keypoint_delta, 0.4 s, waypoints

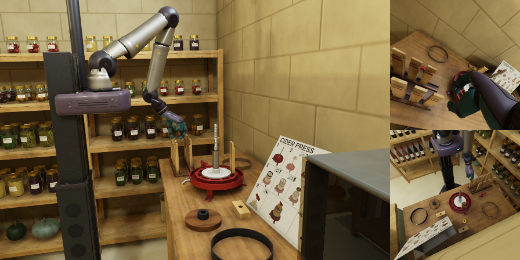R -100 304 1339, 0 100 2, 100 0 1, 25, tips 15 27 124, 24 67 125, 6 66 125, -10 40 66, -21 39 60. Base. Camera 515, -1 20 98, 100 3 0

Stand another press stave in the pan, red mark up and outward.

R495526528504500488494500502t500499500i500499500m500500500r500500499l500500500
